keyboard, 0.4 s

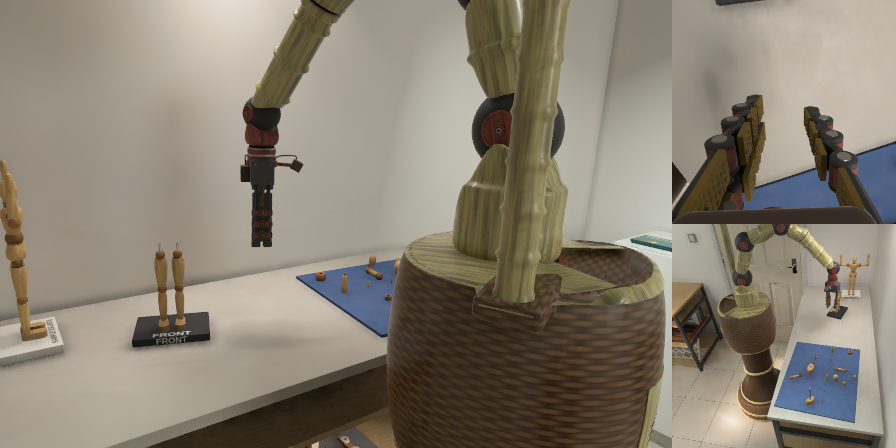R -166 309 1133, -1 100 -1, -19 0 98, 36. Base. Camera 1341, 1 24 97, 100 -3 0

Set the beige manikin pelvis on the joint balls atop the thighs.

> d85 f6 w47 e3 z14
